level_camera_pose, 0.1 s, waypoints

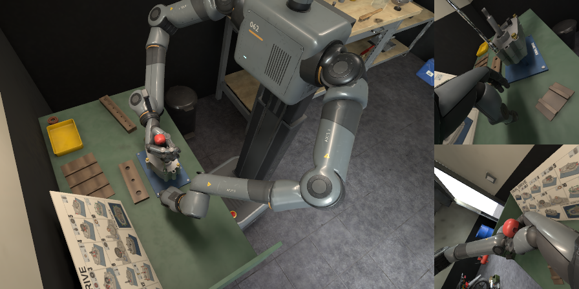R -57 671 436, 90 -1 -44, -42 24 -87, 0, tips 15 56 117, 23 44 120, 6 42 120, -13 54 120. L -59 927 366, 0 100 0, 79 0 -62, 58, tips 16 -9 124, 27 -84 125, 6 -84 125, -13 -40 67. Base. Camera 1807, 8 82 57, 99 -10 0
R486668359590499456458524413000t500500500i500500500m500500500r500500500 L485732341500600500579500438058t500500500i500500500m500500500r500500500 B500500500

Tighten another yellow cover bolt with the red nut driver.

R486668358586498449451525416000t504508496i500497499m500503502r500498499 L485732341499600500579501438058i501500500
